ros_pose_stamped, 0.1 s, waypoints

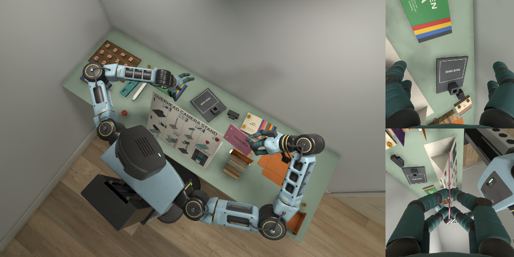R 391 -256 1174, -21 60 -77, -96 2 27, 0, tips 19 -7 130, 19 6 131, -19 6 131, -19 -7 131. L 489 211 925, 41 -9 -91, 90 -11 42, 112, tips 19 76 125, 19 -76 125, -19 -76 125, -19 76 125. Base. Camera 96 -219 2009, 22 20 -95, 64 -77 -2
right_pose: {position: {x: 0.3913, y: -0.2559, z: 1.1738}, orientation: {x: -0.627, y: 0.701, z: 0.313, w: 0.131}}
right_gripper: {position: 0.0000}
right_thumb: {thumb_x: 0.0186, thumb_y: -0.0068, thumb_z: 0.1302}
right_index: {index_x: 0.0186, index_y: 0.0062, index_z: 0.1307}
right_middle: {middle_x: -0.0186, middle_y: 0.0056, middle_z: 0.1311}
right_ring: {ring_x: -0.0186, ring_y: -0.0074, ring_z: 0.1306}
left_pose: {position: {x: 0.4893, y: 0.2112, z: 0.9252}, orientation: {x: 0.734, y: 0.645, z: 0.129, w: 0.172}}
left_gripper: {position: 0.1117}
left_thumb: {thumb_x: 0.0185, thumb_y: 0.0759, thumb_z: 0.1251}
left_index: {index_x: 0.0186, index_y: -0.0758, index_z: 0.1250}
left_middle: {middle_x: -0.0186, middle_y: -0.0758, middle_z: 0.1253}
left_ring: {ring_x: -0.0186, ring_y: 0.0756, ring_z: 0.1252}
base: {forward: 0.0000, left: 0.0000, turn_left: 0.000}

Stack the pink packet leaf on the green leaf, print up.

right_pose: {position: {x: 0.4379, y: -0.1995, z: 1.1717}, orientation: {x: -0.557, y: 0.739, z: 0.369, w: 0.089}}
right_thumb: {thumb_x: 0.0186, thumb_y: 0.0011, thumb_z: 0.1267}
right_index: {index_x: 0.0186, index_y: -0.0074, index_z: 0.1244}
right_middle: {middle_x: -0.0186, middle_y: -0.0089, middle_z: 0.1242}
right_ring: {ring_x: -0.0186, ring_y: 0.0069, ring_z: 0.1238}
left_pose: {position: {x: 0.4873, y: 0.1605, z: 0.9521}, orientation: {x: 0.742, y: 0.613, z: 0.155, w: 0.220}}
left_thumb: {thumb_x: 0.0185, thumb_y: 0.0760, thumb_z: 0.1251}
left_index: {index_x: 0.0186, index_y: -0.0752, index_z: 0.1250}
left_middle: {middle_x: -0.0186, middle_y: -0.0764, middle_z: 0.1254}
left_ring: {ring_x: -0.0186, ring_y: 0.0759, ring_z: 0.1250}
base: {forward: -0.0002, left: 0.0002, turn_left: 0.000}
